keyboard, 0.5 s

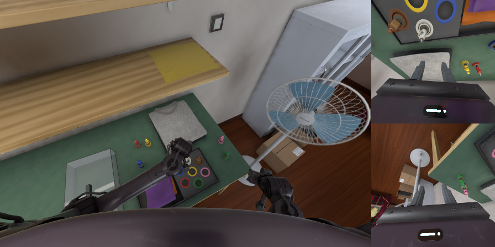R 320 685 197, 16 88 44, -94 0 34, 44. L -35 698 345, -10 89 45, -98 0 -21, 43. Base. Head 0 54. Camera 821, 0 81 58, 100 0 0

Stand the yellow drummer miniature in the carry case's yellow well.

L> a107 f1 w34 q18 z2
